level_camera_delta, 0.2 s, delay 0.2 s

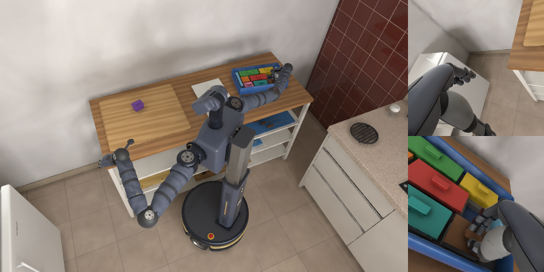R 559 1505 1705, -2 100 1, -18 -1 98, 11, tips 13 35 123, 23 61 125, 6 62 125, -10 43 55, -22 42 51. L -463 1330 809, 0 100 0, 91 0 -41, 96, tips 15 12 123, 21 -106 124, 4 -106 125, -13 -107 122, -28 -104 102. Base. Camera 1572, 1 79 61, 100 -1 0

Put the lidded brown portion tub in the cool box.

R500490500500500500508t500495500i500504500m500504500r500499501l500500500 L500500500 B500500500
